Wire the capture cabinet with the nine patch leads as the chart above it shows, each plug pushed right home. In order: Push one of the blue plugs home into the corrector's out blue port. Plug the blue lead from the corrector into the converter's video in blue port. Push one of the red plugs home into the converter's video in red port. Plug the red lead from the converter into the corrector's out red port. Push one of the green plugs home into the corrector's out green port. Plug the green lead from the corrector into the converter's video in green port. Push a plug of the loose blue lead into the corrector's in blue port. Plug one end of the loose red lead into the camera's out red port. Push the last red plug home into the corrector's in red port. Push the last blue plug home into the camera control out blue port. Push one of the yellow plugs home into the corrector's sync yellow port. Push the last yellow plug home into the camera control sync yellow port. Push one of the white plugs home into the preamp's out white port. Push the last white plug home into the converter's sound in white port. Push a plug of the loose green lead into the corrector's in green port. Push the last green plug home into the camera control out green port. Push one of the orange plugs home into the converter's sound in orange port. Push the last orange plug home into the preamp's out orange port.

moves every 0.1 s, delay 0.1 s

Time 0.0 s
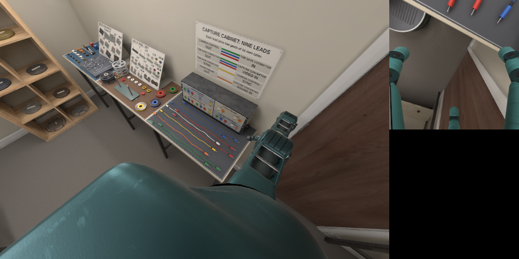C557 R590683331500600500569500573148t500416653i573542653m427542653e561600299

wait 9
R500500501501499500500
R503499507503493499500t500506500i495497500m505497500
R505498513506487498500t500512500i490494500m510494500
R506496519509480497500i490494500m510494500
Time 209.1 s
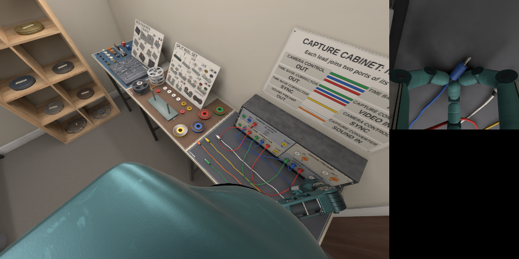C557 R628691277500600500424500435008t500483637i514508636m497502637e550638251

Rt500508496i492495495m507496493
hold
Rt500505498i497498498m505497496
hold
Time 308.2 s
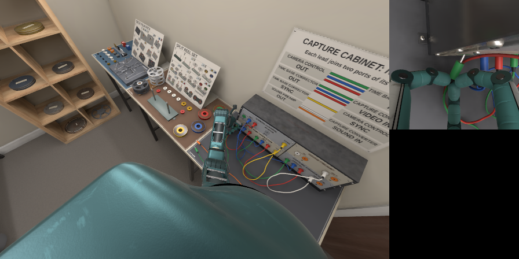C557 R562681366560579493525473407004t500485637i509505635m495503635e518635288

R504494498493485491500t500507496i494496496m506496496
R504494498493485491500
R504493499493484492500
R504493500493484492500
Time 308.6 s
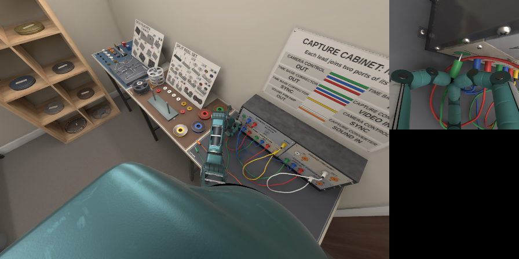C557 R563679364571570500540460418003t500485637i508505635m495503635e517637285

R505493501493485493500
R505495503496491495500
R505497504499496497500
Rt500508495i493496495m507496495
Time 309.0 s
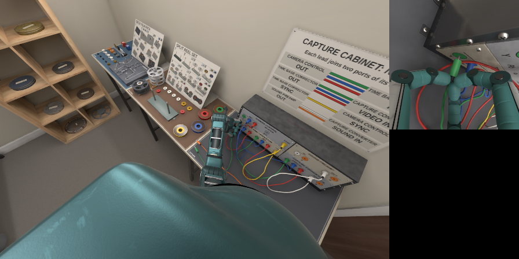C557 R564677364576564507549449429003t500485637i508505635m496503635e517638283

hold
hold
R501498501i494496496
R500498500502499499500t500505496i497498497m502499497
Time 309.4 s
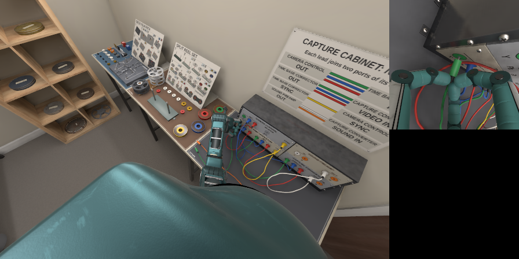C557 R564677364576564507550449429003t500485637i508505635m496503635e517638283

R501500501505493495500t500500498i503502500m494503500
R501500502509486491500t500497499i507504501m489506502
R502500503511482489500i508505502m488507503
R503501503512481489500t500496501i508505503m489506503
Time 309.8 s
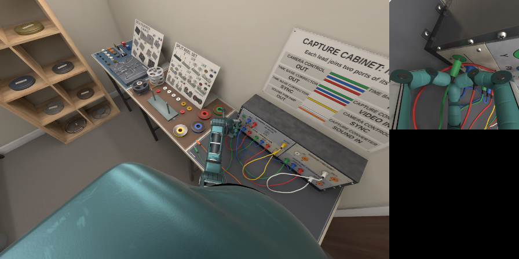C557 R564676366580554528556451433014t500484636i513507636m488507636e515643274

R503502503512481489500i504502501m495503501
R503502503511482489500t500499500
R503502503511482489500i499500500
R503501503511482489500t500504500i497498500m503498500
